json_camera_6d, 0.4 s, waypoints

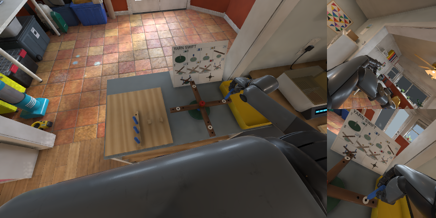R 419 -112 721, 0 43 91, 6 -90 42, 8, tips 17 34 123, 25 58 125, 6 59 124, -14 43 56. L -537 -178 101, -10 -88 47, 97 3 25, 96, tips 17 13 122, 29 -106 123, 6 -107 125, -18 -107 121. Base. Head -13 62. Camera 777, 0 -48 -88
{"right": {"position": [0.419, -0.112, 0.721], "rotation": [-0.998, -0.057, 0.028, 0.063, -0.903, 0.424], "gripper": 0.008, "thumb": [0.017, 0.034, 0.123], "index": [0.025, 0.058, 0.125], "middle": [0.006, 0.059, 0.124], "ring": [-0.014, 0.043, 0.056]}, "left": {"position": [-0.537, -0.178, 0.101], "rotation": [0.235, -0.476, -0.847, 0.967, 0.026, 0.254], "gripper": 0.096, "thumb": [0.017, 0.013, 0.122], "index": [0.029, -0.106, 0.123], "middle": [0.006, -0.107, 0.125], "ring": [-0.018, -0.107, 0.121]}, "base": [0.000, 0.000, 0.000], "head": [-0.234, 1.075]}

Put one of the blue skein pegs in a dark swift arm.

{"right": {"position": [0.422, -0.103, 0.737], "rotation": [-0.998, -0.065, 0.011, 0.064, -0.903, 0.425], "gripper": 0.000, "thumb": [0.019, 0.052, 0.117], "index": [0.024, 0.047, 0.120], "middle": [0.006, 0.050, 0.120], "ring": [-0.014, 0.043, 0.056]}, "left": {"position": [-0.537, -0.178, 0.101], "rotation": [0.235, -0.476, -0.847, 0.967, 0.026, 0.254], "gripper": 0.096, "thumb": [0.017, 0.013, 0.122], "index": [0.029, -0.106, 0.124], "middle": [0.006, -0.107, 0.125], "ring": [-0.018, -0.107, 0.121]}, "base": [0.000, 0.000, 0.000], "head": [-0.234, 1.074]}
